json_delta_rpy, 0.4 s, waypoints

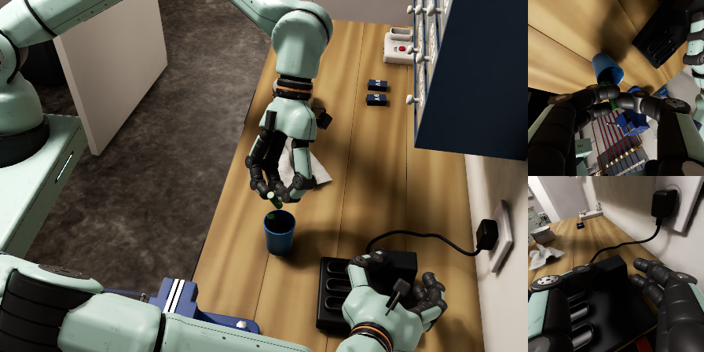R 871 -78 75, 31 88 -36, 89 -40 -21, 57, tips 0 -41 177, 15 38 178, -15 38 178. L 654 17 121, -7 -54 -84, 68 -64 36, 0, tips 0 11 158, 15 -3 159, -15 -17 161. Camera 727 -585 805, -11 69 -72, 99 15 -1

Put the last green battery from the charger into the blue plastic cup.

{"right": {"position": {"x": 0.1, "y": 0.8, "z": -5.4}, "rotation": {"roll": -1.3, "pitch": -0.7, "yaw": 0.2}, "grip": 0.38, "thumb": {"thumb_x": 0.0, "thumb_y": 0.0, "thumb_z": 1.0}, "index": {"index_x": 0.0, "index_y": -0.1, "index_z": -0.1}, "middle": {"middle_x": 0.0, "middle_y": 0.3, "middle_z": 0.0}}, "left": {"position": {"x": 6.8, "y": -3.9, "z": -6.5}, "rotation": {"roll": 0.0, "pitch": 0.2, "yaw": 0.0}, "thumb": {"thumb_x": 0.0, "thumb_y": -3.6, "thumb_z": -2.2}, "index": {"index_x": 0.0, "index_y": 0.9, "index_z": -0.3}, "middle": {"middle_x": 0.0, "middle_y": 4.5, "middle_z": -1.9}}}
